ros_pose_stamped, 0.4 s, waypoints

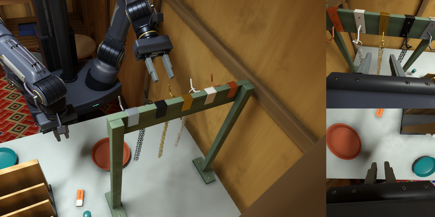R 466 -170 201, 0 0 -100, 0 -100 0, 17. L 577 130 462, 90 -10 -43, -11 -99 0, 42. Camera 1031 -244 973, -50 44 -74, 53 84 14
right_pose: {position: {x: 0.4655, y: -0.1697, z: 0.2011}, orientation: {x: -1.000, y: 0.001, z: 0.000, w: 0.001}}
right_gripper: {position: 0.0170}
left_pose: {position: {x: 0.5771, y: 0.1305, z: 0.4621}, orientation: {x: 0.845, y: -0.045, z: 0.532, w: 0.029}}
left_gripper: {position: 0.0417}

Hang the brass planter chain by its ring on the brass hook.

right_pose: {position: {x: 0.4654, y: -0.1695, z: 0.2013}, orientation: {x: -1.000, y: 0.001, z: 0.000, w: 0.001}}
left_pose: {position: {x: 0.5305, y: 0.1359, z: 0.4666}, orientation: {x: 0.845, y: -0.044, z: 0.532, w: 0.029}}
left_gripper: {position: 0.0597}
